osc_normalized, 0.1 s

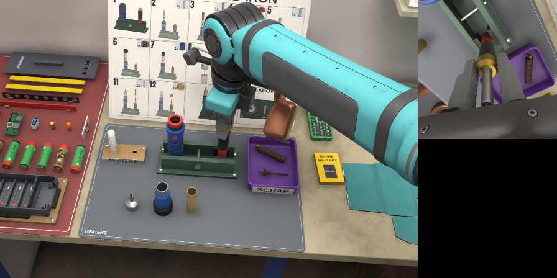R 732 -43 123, 0 0 -100, 49 -87 0, 23. Camera 291 373 814, 49 -42 -77, -60 -80 5

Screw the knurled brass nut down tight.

[0.000, 0.000, 0.000, -0.001, 0.000, -0.132, 0.74]
